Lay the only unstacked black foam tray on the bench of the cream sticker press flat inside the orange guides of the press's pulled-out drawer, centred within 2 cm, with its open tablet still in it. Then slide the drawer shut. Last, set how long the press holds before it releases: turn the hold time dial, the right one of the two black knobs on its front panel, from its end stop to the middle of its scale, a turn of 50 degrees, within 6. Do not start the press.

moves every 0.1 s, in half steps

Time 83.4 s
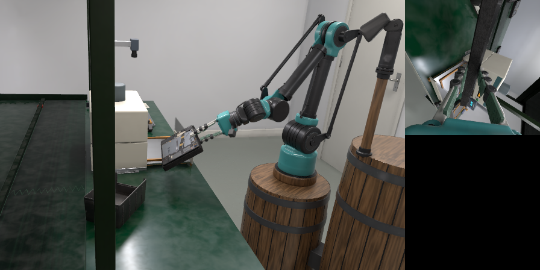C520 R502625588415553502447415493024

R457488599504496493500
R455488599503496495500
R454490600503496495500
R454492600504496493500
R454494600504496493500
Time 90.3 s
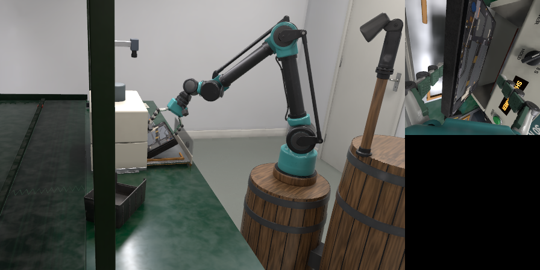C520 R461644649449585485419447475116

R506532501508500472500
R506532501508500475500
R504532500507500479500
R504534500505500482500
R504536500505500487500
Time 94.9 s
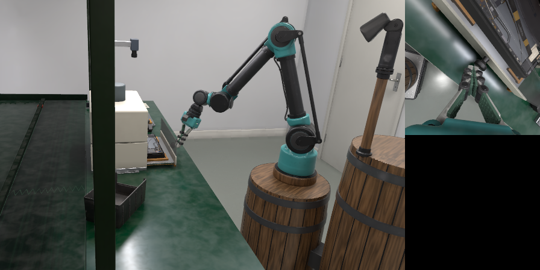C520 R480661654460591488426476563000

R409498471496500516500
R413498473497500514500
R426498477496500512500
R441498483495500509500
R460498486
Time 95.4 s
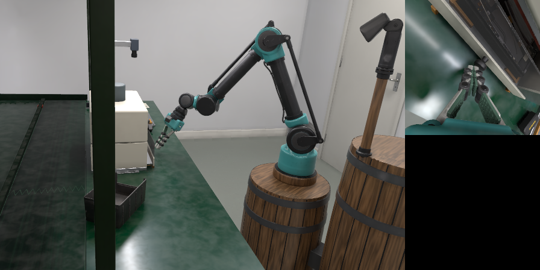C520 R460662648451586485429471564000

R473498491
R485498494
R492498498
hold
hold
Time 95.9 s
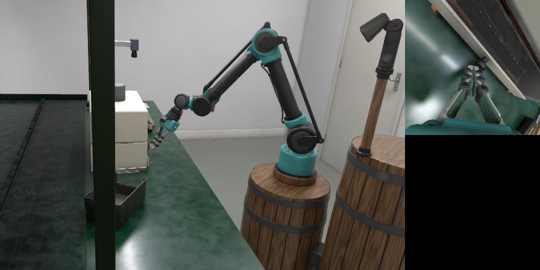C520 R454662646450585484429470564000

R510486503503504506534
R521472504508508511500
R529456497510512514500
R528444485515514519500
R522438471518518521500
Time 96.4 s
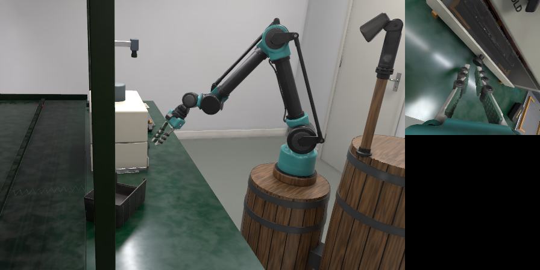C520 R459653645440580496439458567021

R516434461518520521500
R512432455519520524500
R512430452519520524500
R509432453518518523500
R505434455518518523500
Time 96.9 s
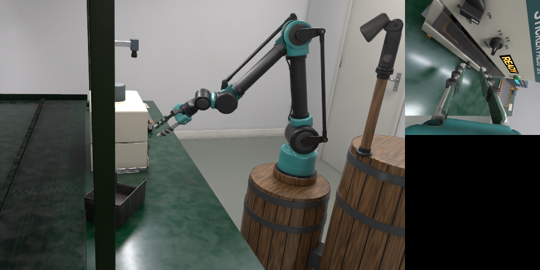C520 R462635633427564522463435566034

R494438463516516522500
R483446473513514518500
R475464487510510514500
R469482499506506510500
R469498508
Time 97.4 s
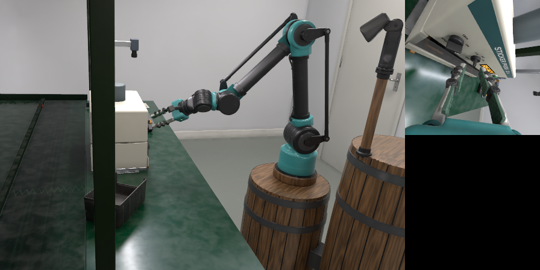C520 R458624627422550536480424562034

R474508511502502501466
R484510510
R490506506
R496500503
hold
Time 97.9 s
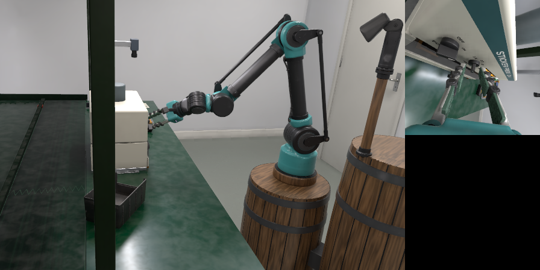C520 R452626629422549538481423562032

hold
hold
hold
hold
R502498501496500500500
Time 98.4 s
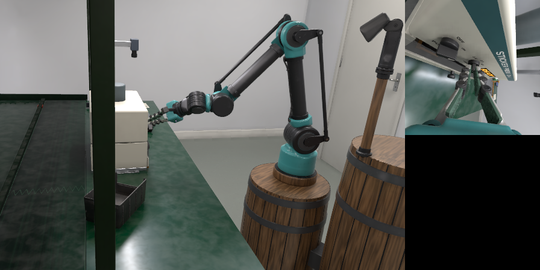C520 R452626629422549538481423562008

R502496501490500497500
R501498503480500494500
R501496503472500492500
R501498503468500492500
R501498503466502491500
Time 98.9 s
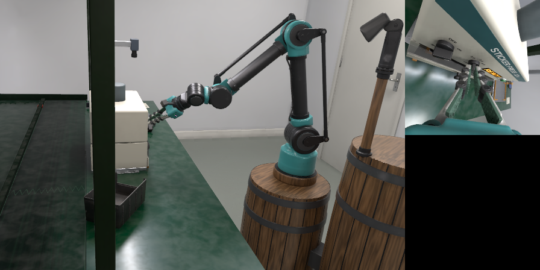C520 R452625629424559528476436573008

R501498503466502491500
R501498503469502491500
R501498503469502491500
R501498503467504490500
R501498503467504490500
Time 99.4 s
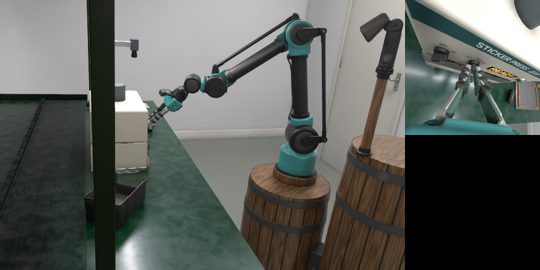C520 R451625630431572506471466589008

R501500503469502491500
R501500503469502491500
R501500503472502490500
R502498501481502493500
R500498500489502494500
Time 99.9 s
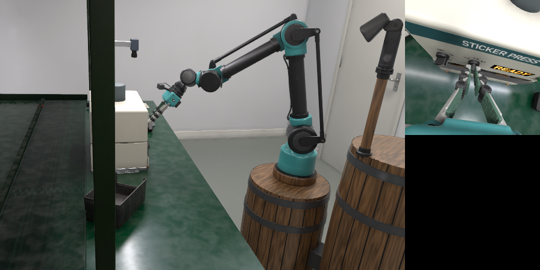C520 R451625631438576482470498595008

R501498498495502497500
hold
hold
R503498499500500500500
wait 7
R503496499500500500526
hold
hold
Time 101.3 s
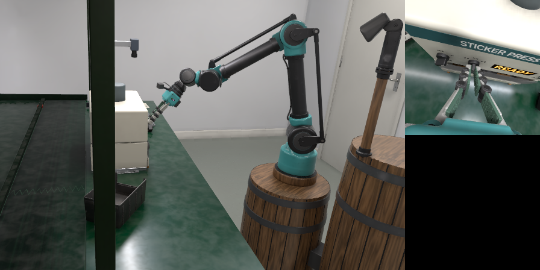C520 R451625631439576480470501596008

hold
hold
R502498501
hold
hold
R504496502
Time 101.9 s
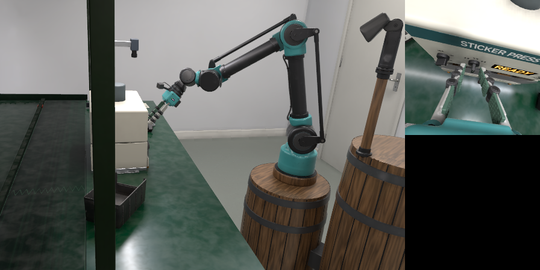C520 R451625631439576480470501596034

R510490503
R521482504502502501540
R540466510502502501540
R555450515500500500540
R564442520500500500540
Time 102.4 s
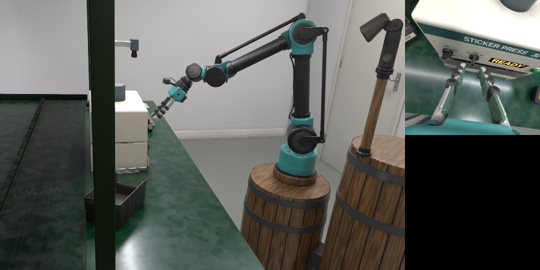C520 R459618633438577481471500596035

R566442521500500500540
R553454514500500500540
R534470509500500500540
R516484504500500500540
R504494500500500500533
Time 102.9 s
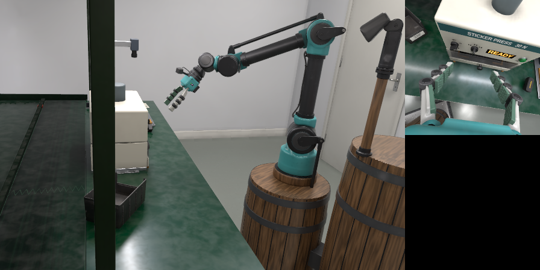C520 R471607637439577481471500596097

hold
hold
hold
R502498501
hold
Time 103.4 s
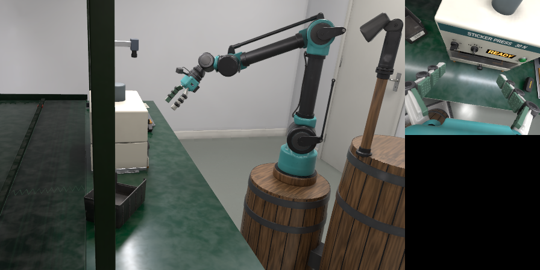C520 R471608637439577481471500596116

hold
R501498498
hold
hold
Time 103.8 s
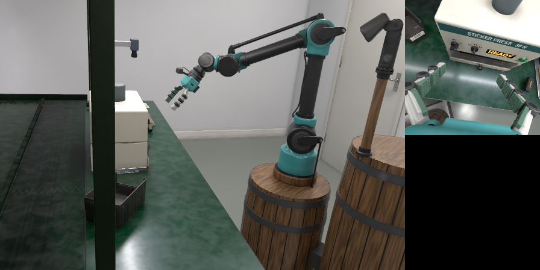C520 R471608637439577481471500596116

R501498498
hold
R501498498
hold
hold
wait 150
done
